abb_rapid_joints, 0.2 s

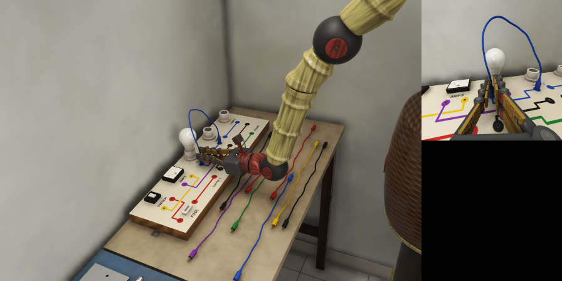R joints -11 47 80 38 -158 65 -6, 760 52 76, 97 -15 -20, -15 -99 1, 9. Torso joints 404. Base. Camera 145 1004 878, 43 -71 -55, -88 -46 -9
MoveAbsJ [-11.5,47.2,79.7,37.8,-157.7,64.6,-6.1], vmax, fine, tool0;
g_MoveTo 8.9;
Set_torso [403.6];
Set_base [0.0,0.0,0.0];

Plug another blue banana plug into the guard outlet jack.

MoveAbsJ [-11.4,50.3,78.8,36.3,-158.0,64.6,-5.7], vmax, fine, tool0;
g_MoveTo 6.9;
Set_base [0.2,0.0,0.0];
